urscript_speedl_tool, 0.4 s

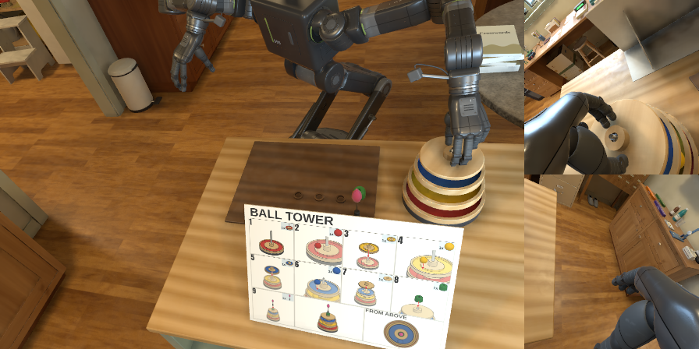R -325 623 1020, 0 100 0, -75 0 -66, 96, tips 15 -12 123, 21 106 124, 4 106 125, -13 107 122, -28 104 102. L 328 700 647, -1 100 3, 3 -3 100, 49, tips 15 -16 124, 23 -83 125, 7 -78 125, -10 -41 63, -22 -40 57. Base. Camera 885, -14 73 67, 98 19 0

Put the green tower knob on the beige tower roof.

speedl(in_tool([-0.001, -0.001, 0.000, 0.00, 0.00, 0.00]), a=5) # right
rq_move(0) # right
set_thumb([0.000, 0.000, 0.000]) # right
set_index([0.000, 0.000, 0.000]) # right
set_middle([0.000, 0.000, 0.000]) # right
set_ring([0.000, 0.000, 0.000]) # right
set_little([0.000, 0.000, 0.000]) # right
speedl(in_tool([0.154, 0.022, -0.035, 0.01, 0.01, -0.16]), a=5) # left
rq_move(149) # left
set_thumb([0.001, -0.010, 0.000]) # left
set_index([0.000, 0.018, 0.001]) # left
set_middle([-0.001, 0.013, -0.002]) # left
set_ring([0.000, 0.003, 0.005]) # left
set_little([0.000, 0.000, 0.004]) # left
set_base([0.000, 0.000, 0.000])
